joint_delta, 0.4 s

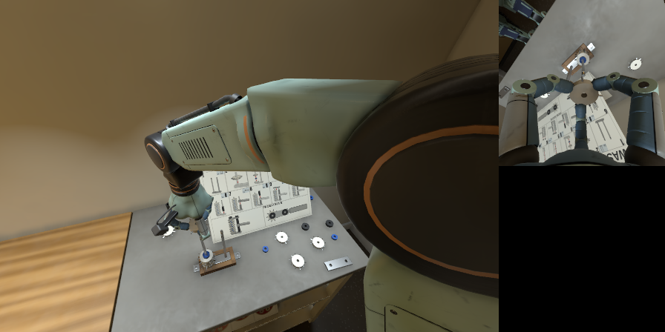R joints -32 8 103 -5 63 16, 371 226 1092, 0 0 -100, 95 31 0, 35, tips 0 -23 132, 24 12 132, -24 12 132. Torso joints 273. Base. Camera 54 184 1534, 74 -24 -63, -30 -95 0

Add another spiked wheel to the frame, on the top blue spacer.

R506525532498443500486t500504498i488495495m513495493 B500500500
